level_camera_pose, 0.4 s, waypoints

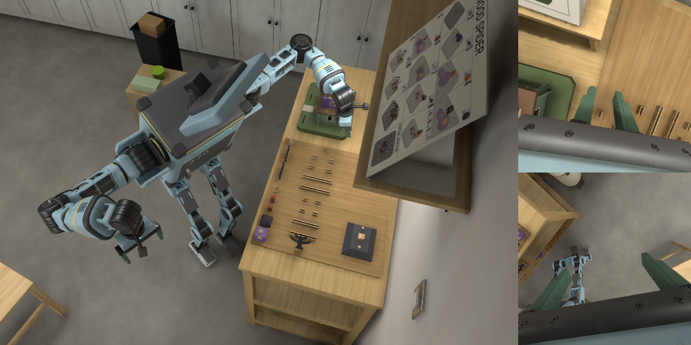R -370 1249 562, 1 100 0, -75 1 -66, 110. L 379 1480 1210, 25 96 -8, -22 -2 -98, 28. Base. Camera 1634, -1 83 56, 100 1 0
R407812390501600500425501434110 L595870553525596492478498402028 B500500500

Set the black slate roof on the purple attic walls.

R408812390501600500425501434110 L595870552525596492478498402028 B544441448
